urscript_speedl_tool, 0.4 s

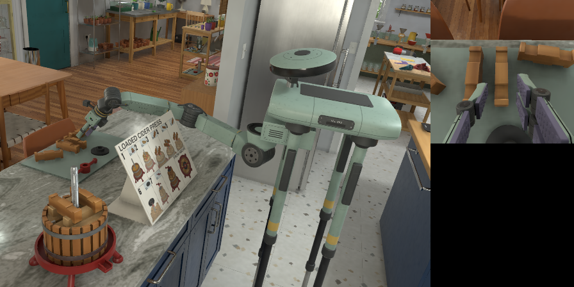R -502 720 1537, -57 80 20, 33 0 95, 38. Base. Camera 808, 5 41 91, 99 -13 0

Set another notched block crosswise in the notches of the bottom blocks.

speedl(in_tool([-0.050, -0.002, 0.066, 0.01, -0.03, 0.00]), a=5)
rq_move(174)
set_base([0.000, 0.000, 0.000])
